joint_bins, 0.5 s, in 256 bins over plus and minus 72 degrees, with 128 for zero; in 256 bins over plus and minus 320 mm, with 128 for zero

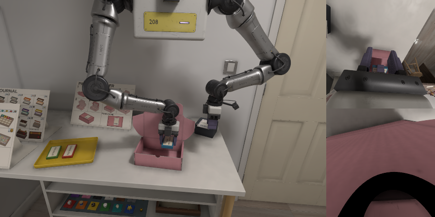R joints 23 14 -106 95 19 -76 -68, 120 11 903, 0 0 -100, 18 98 0, 56. L joints -5 52 -67 128 13 -78 -27, 125 213 1001, 0 0 -100, 98 -18 0, 40. Torso joints 749. Base. Camera 911 -59 1401, -92 5 -38, 4 100 3

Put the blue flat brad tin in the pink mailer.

124 123 127 105 127 145 124 124 128 128 128 128 128 128 128 110 128 128 128 128
